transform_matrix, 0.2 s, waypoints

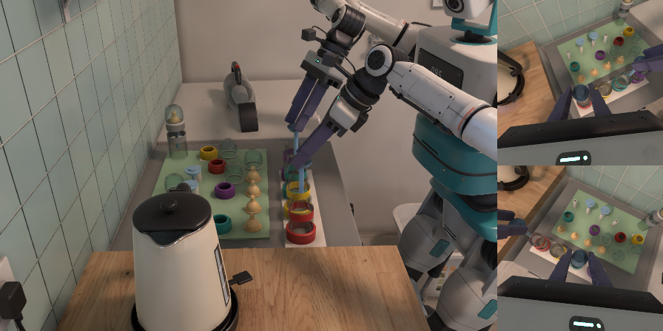R 476 -38 212, 49 8 -87, 16 -99 1, 41. L 506 139 212, 53 -29 -80, -48 -88 0, 41. Base. Camera 738 1024 679, -12 -87 -47, -99 16 -4
right matrix: 0.855 0.165 0.492 0.476 0.146 -0.986 0.077 -0.038 0.498 0.006 -0.867 0.212; gripper: 0.041
left matrix: 0.701 -0.478 0.529 0.506 -0.383 -0.878 -0.286 0.139 0.601 -0.003 -0.799 0.212; gripper: 0.041
base: 0.000 0.000 0.000

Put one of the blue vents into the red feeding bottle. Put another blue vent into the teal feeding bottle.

right matrix: 0.854 0.165 0.493 0.476 0.144 -0.986 0.081 -0.038 0.500 0.002 -0.866 0.198; gripper: 0.036
left matrix: 0.701 -0.478 0.530 0.506 -0.383 -0.878 -0.286 0.139 0.602 -0.003 -0.799 0.198; gripper: 0.036
